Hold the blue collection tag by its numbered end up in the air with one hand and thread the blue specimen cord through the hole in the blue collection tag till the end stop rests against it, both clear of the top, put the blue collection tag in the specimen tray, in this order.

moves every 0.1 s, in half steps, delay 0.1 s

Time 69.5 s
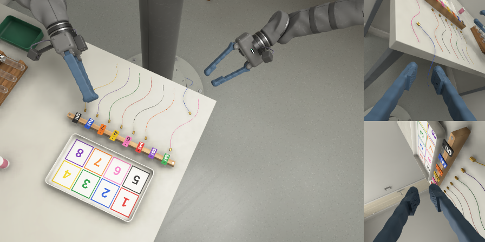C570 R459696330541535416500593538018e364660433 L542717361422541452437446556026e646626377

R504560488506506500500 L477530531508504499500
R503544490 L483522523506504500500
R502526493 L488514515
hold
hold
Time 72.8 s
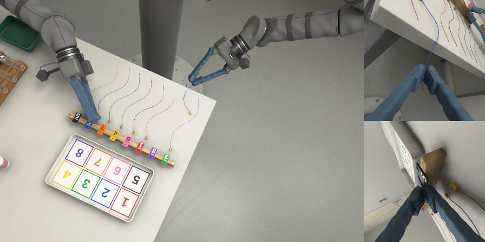C570 R460710321537538415502591542001e371669426 L529727362424544452435440546000e641645378

hold
hold
hold
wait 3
R497498499 L501494497508506497500
R498494501 L501484496513514494500
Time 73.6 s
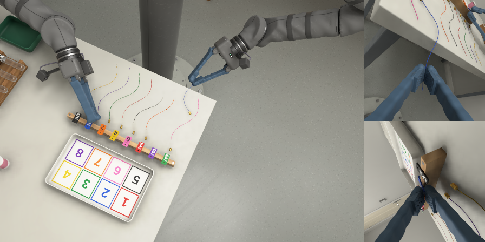C570 R460710321537538415502591542001e371669426 L529727362424544452435440546000e641645378

R501486502501500502500 L499470492524528490500
R501476504498500505500 L497456492534542488500
R502466506495498510500 L499450492537548491500
R500462506492496513500 L501448496537548491500
R502468506493496517500 L502450493534546495500
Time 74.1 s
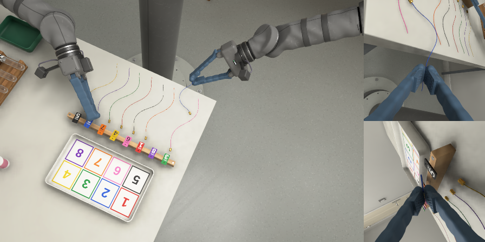C570 R460706321537538415499591541000e370667425 L529720361420556479442435549000e644631374

R501466504490494520500 L500444487532544493500
R504460505488494527500 L499436479529542492500
R503460503488492532500 L499432466520534485500
R506464498485490535500 L501432455511524477500
R509476490484488539500e501486461 L500434445500516470500
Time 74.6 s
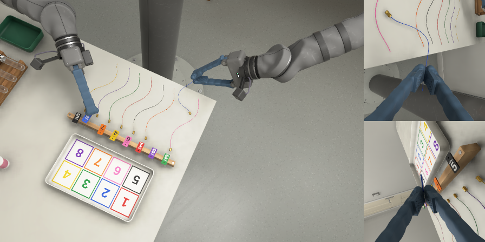C570 R460699322533538414481592534000e368664423 L529708357423562514451429550000e644622372

R511484483482488544500e508492455 L500436439495512468500
R514490478481488549500 L495438432490510472500
R516494478480488551500 L489438425490508476500e481534464
R515496476480486553500 L481440420488506483500
R517496475482486553500 L473442416487506487500
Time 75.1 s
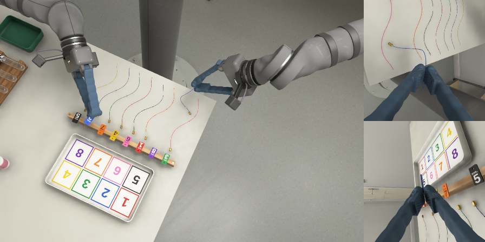C570 R463696319529537412450584519000e369662414 L528695343438577516443442558000e642623367

R515496476482488553500 L467442416484508491500
R517496475484488552500 L463440418481510488500
R515496476484488552500 L459438423475514483500
R515496476485488554500 L454436427473518478500
R515496476485488554500 L451434432470522474500
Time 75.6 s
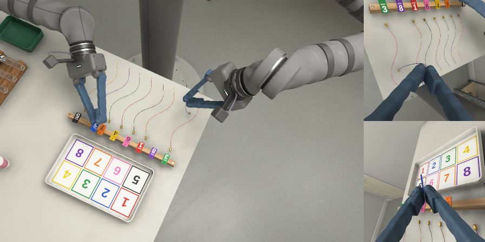C570 R466695313523536410421561504000e373662404 L521683327447584510442455568000e634633355

R516496478485488554500 L448434435469522473500
R517496475485488554500e524484447 L446436436471524470500
R515496476487488553500 L444444435473522471500
R515496476487488553500 L440458432479520476500
R515496476487488553500 L438474432483516482500
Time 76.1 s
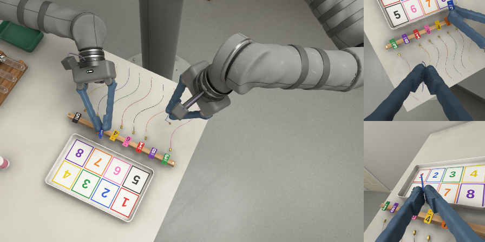C570 R469694308517534408404526492000e378660393 L510670313465594499449481584000e614632333

R517496477487488555500 L436488431487512487500
R517496477489488555500 L433496430489510491500
R517494475489490555500 L431498429489510493500
R515496476489490555500 L431498429489510493500
R515496476489490555500 L432500431491510493500
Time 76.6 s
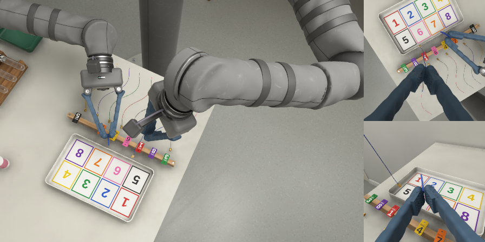C570 R473693303511532406403483483000e385656382 L495668297473596494456493590000e591626319

R516498478491490554500e532476453 L435504434491510493500
R521498480492492549500 L443510439492508494500
R526502483494492542500 L453520449492506496500
R538510489497496528500 L463530460
R545516491497498516500 L471540470
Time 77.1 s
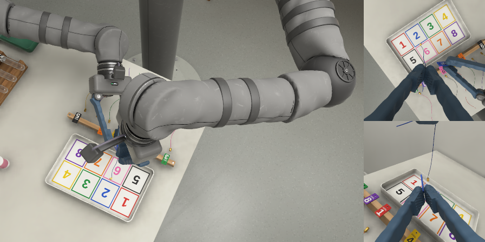C570 R476693299507529405414453479000e391654375 L484670286477597491461499592000e579624315

R553522494 L477546476
R553524494 L481548481
R548524492 L486552484
R542522486 L490556491
R531522481 L494558494
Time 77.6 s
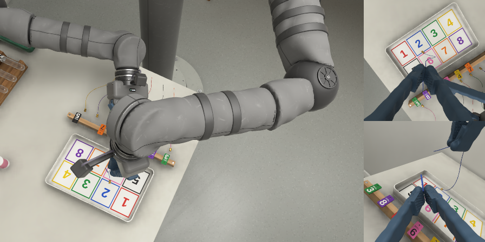C570 R486698297506529404417449479000e401658370 L480680282477597491461500592000e573628314

R524520479 L497554497
R517516481 L497544499
R512512485 L499532498
R507506491 L500518500
L500508500
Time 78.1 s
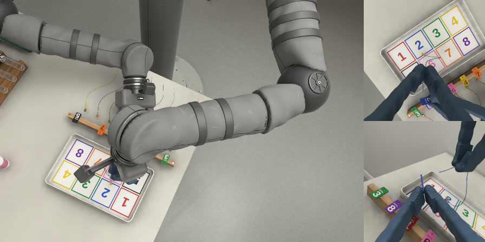C570 R491701293506529404417449479000e407660368 L479689281477597490461500592000e573634315

hold
hold
hold
hold
hold
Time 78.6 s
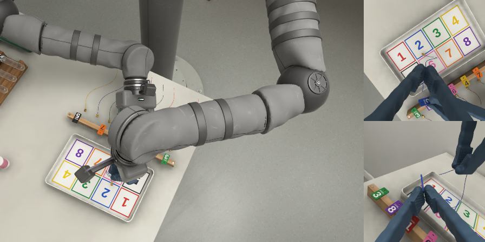C570 R491701293506529404417449479000e407660368 L479690281477597490461500592000e573634315

hold
hold
hold
hold
hold
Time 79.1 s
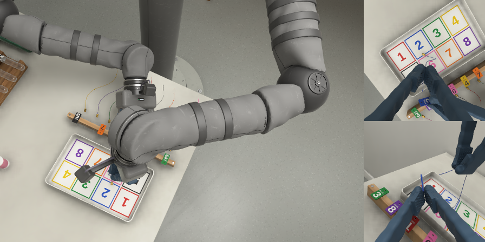C570 R491701293506529404417449479000e407660368 L479690281477597490461500592000e573634315

hold
hold
hold
hold
hold
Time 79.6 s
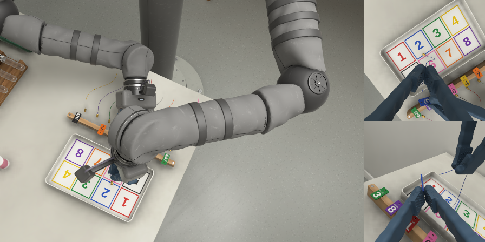C570 R491701293506529404417449479000e407660368 L479690281477597490461500592000e573634315

R492498501
R484494501
R475490500
R470488500e471476502
R475488500e475478500
R480490498e481482500
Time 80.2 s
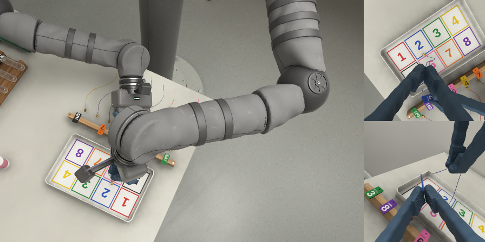C570 R488700293506529404417449479000e404658369 L479690281477597490461500592000e573634315

R489494499
hold
hold
hold
R501502496
R501502491
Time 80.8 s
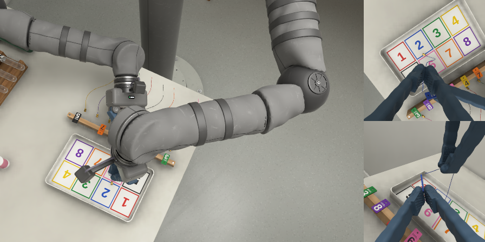C570 R485699293506529404417449479000e402656369 L479690281477597490461500592000e573634315

R502502487
R503500484
R501500485
R499500485
hold
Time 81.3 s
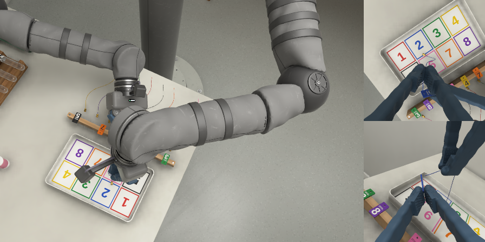C570 R485699291506529404417449479000e403656368 L479690281477597490461500592000e573634315

R496498495
R495496498
R493494498
R492494496
R490494495
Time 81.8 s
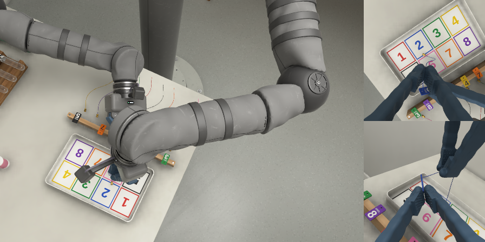C570 R485698290506529404417449479000e402655368 L479690281477597490461500592000e573634315

R490494495
R490494497
R495496498
hold
hold
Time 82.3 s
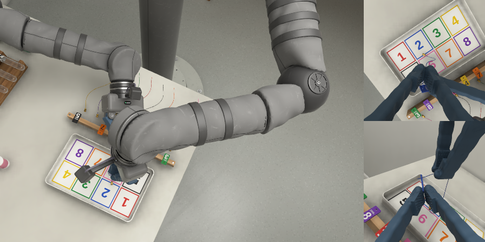C570 R483697289506529404417449479000e401653368 L479690281477597490461500592000e573634315

hold
hold
R497498499498502501500
R492496496497504503500
R489492493495508504500
R487490492492510503500
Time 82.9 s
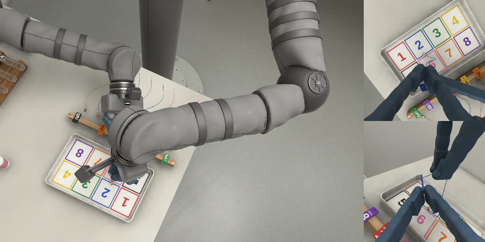C570 R482697288505528404417448481000e401654368 L479690281477597490461500592000e573634315

R487490494492512503500
R489492493492510503500
R494494496
R497498497496504501500
hold
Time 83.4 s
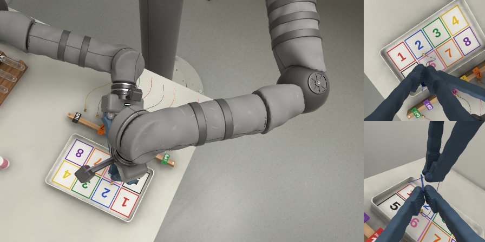C570 R480695287498524403417446488000e403657368 L479690281477597490461500592000e573634315

hold
hold
L500500500500500500510
hold
L499500498
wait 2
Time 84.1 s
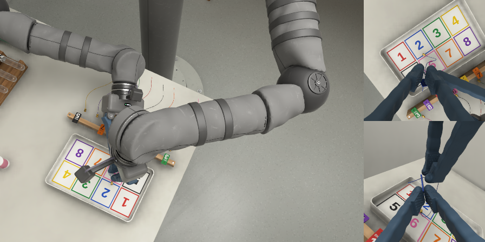C570 R480695287498523403417445489000e403657368 L479690281477597490461500592010e573634315

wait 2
L500498500
L499498498
L501494496
L502490495
R500500500502498499500 L510482492
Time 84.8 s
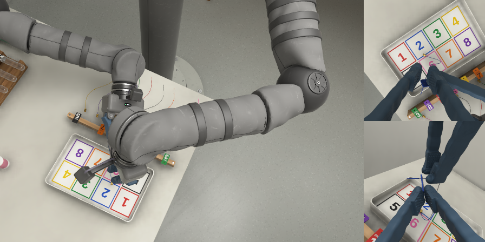C570 R480695287498523403417445489000e403657368 L479689281477597490461500592010e572634315

R500500500504496499500 L516476492
R500498500508492497500 L525480498497502510500
R498498501513486495500 L530490509494504519500
R498498501518478496500 L538506523488508534500
R497498499521474495500 L541514532485510543500
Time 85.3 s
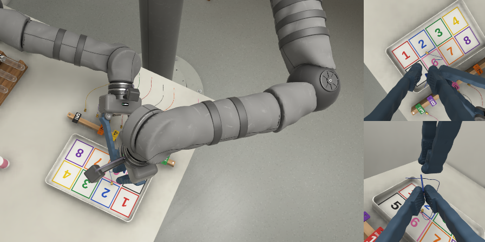C570 R480695287505529404417448480000e399652368 L484686281468594488463499593010e582635318

R497498499521470493500 L540524537484512550500e635588584
R497498499520470491500 L536528532482512551500
R497500499516474492500 L527528522483510544500
R497498499513480494500 L519524512486508534500
R500500500
